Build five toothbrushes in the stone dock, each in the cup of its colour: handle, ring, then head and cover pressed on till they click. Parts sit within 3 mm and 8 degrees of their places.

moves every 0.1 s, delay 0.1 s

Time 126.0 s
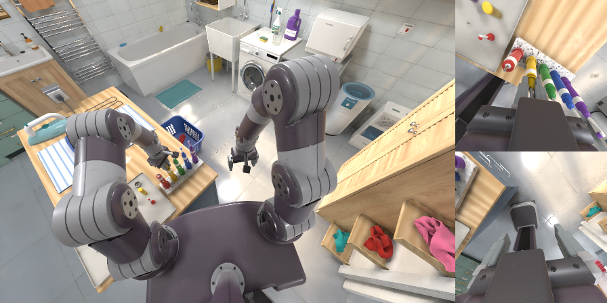C557 R513660332500600501598500520094e524540302 L420679341499600500535500594015e430566303

hold
L500515498
L500520498
L500518498
L500514497
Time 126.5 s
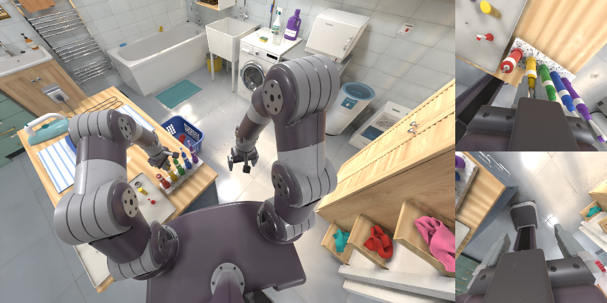C557 R513660332500600501598500520094e524540303 L420681342499600501535500594015e429567304

L500505497
L500495497
L500493498
L500494499
hold
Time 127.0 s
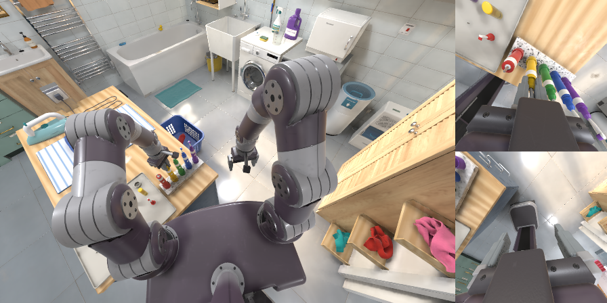C557 R513659332500600500598500520094e525540301 L421680340500600500535500594015e431565301

hold
hold
hold
hold
L500503499
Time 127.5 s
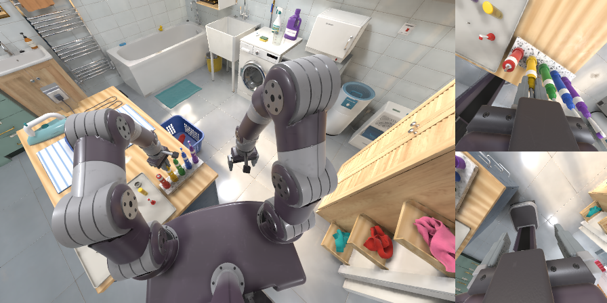C557 R513659332500600501598500520094e525540301 L420679340500600500535500594015e430565302

L501506498500500500527
L501505498
hold
L500501499
hold
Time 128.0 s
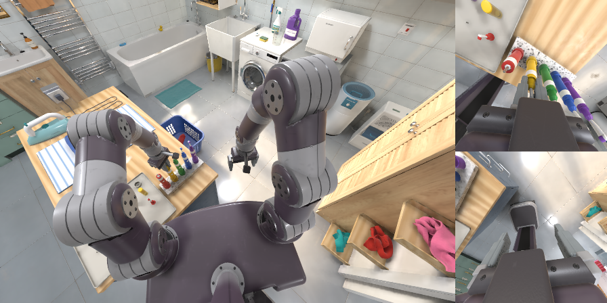C557 R513659332500600501598500520094e524540302 L420681340500600500535500594032e430566303

hold
L501497499
L501483499
L500467499
L499453497
